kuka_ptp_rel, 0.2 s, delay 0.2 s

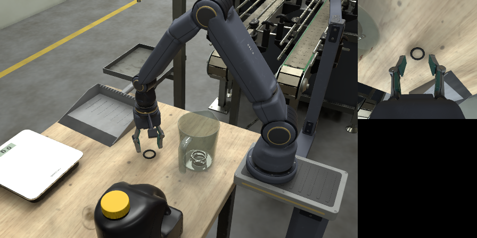R joints -15 29 -11 118 10 34 42, 472 36 41, 0 0 -100, 71 71 0, 55. Camera -18 732 782, 39 -70 -60, -88 -48 0

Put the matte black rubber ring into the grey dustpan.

PTP_REL {A1 0.20, A2 0.76, A3 0.22, A4 0.01, A5 0.25, A6 -0.77, A7 -0.23}
